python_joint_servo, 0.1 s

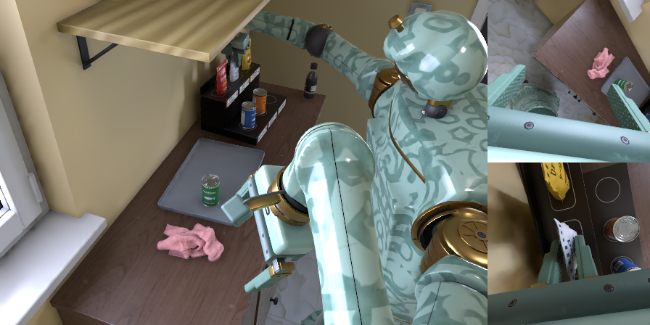R joints 100 66 -79 62 110 -132 -30, 495 -639 1008, -12 -37 -92, -94 34 -1, 18. L joints 100 63 -43 129 -129 137 36, 403 258 1159, 40 -18 -90, 29 -91 30, 110. Torso joints 272. Base. Camera 403 632 1609, 2 -78 -63, -100 -7 5
right.servo_j([1.744, 1.145, -1.373, 1.082, 1.923, -2.300, -0.532])
right.gripper.move(0.018)
left.servo_j([1.740, 1.099, -0.747, 2.254, -2.253, 2.383, 0.634])
left.gripper.move(0.110)
torso.move(0.272)
base.move(0.000, 0.000, 0.000)

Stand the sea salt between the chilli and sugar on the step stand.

right.servo_j([1.746, 1.143, -1.373, 1.079, 1.924, -2.302, -0.531])
right.gripper.move(0.058)
